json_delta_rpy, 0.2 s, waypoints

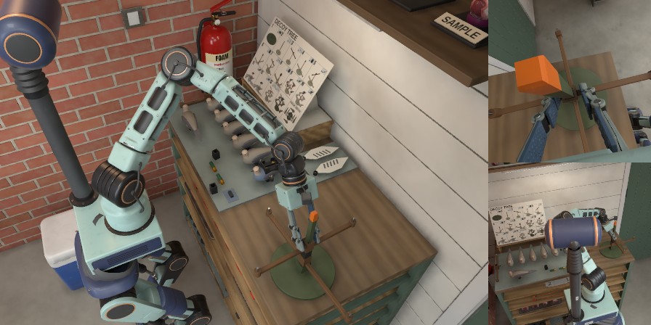R 456 -317 161, 3 -47 -88, -100 -7 0, 40. Base. Camera 35 -785 1092, 30 63 -72, 90 -43 0

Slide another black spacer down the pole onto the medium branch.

{"arm": {"position": {"x": -0.4, "y": 9.6, "z": 20.0}, "rotation": {"roll": 0.0, "pitch": 0.1, "yaw": 0.0}}}
